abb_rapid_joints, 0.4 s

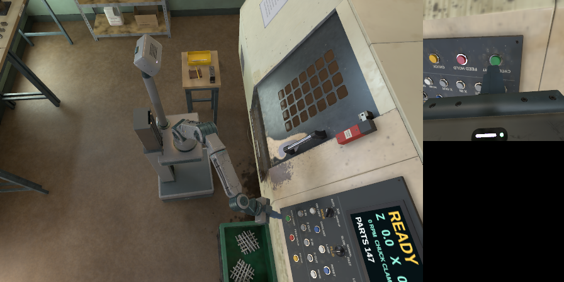R joints 53 31 -22 72 77 53 -93, 473 -594 377, 84 -31 -44, 28 95 -13, 0. Torso joints 511. Base. Camera 128 -704 1545, 7 41 -91, 99 -13 1
MoveAbsJ [53.3,31.0,-21.7,72.4,76.7,53.0,-93.0], vmax, fine, tool0;
g_MoveTo 0.0;
Set_torso [510.9];
Set_base [0.0,0.0,0.0];

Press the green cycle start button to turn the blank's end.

MoveAbsJ [53.0,35.0,-20.8,68.4,77.9,50.9,-92.6], vmax, fine, tool0;
g_MoveTo 0.1;
